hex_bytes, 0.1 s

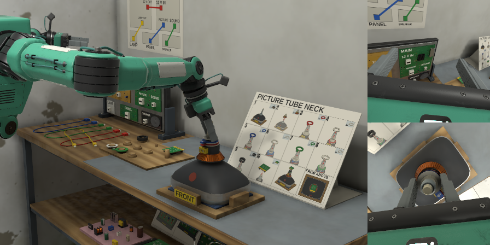R 82 439 1571, 34 94 8, 23 0 -97, 43. L -401 239 2256, 99 10 13, 13 2 -99, 110. Base. Camera 637, 0 25 97, 100 0 0

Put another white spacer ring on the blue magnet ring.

8027FB7FE80080080076E800800800800800800000800800800
